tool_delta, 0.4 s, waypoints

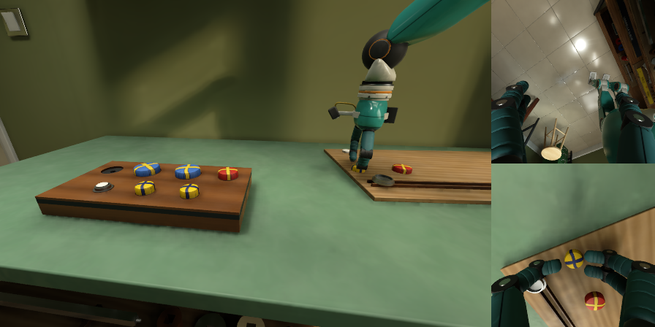R 264 172 437, 0 100 1, 39 -1 92, 30, tips 0 -24 130, 12 23 131, -12 23 131. L -436 -117 -234, 0 100 -1, 69 1 73, 126, tips 0 75 145, 12 -74 147, -12 -74 147. Base. Head -40 21. Camera 195, 0 36 93, 100 0 0

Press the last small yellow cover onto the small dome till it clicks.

R500500511500500500488t500507500i500495500m500495500 L500501500 B500500500
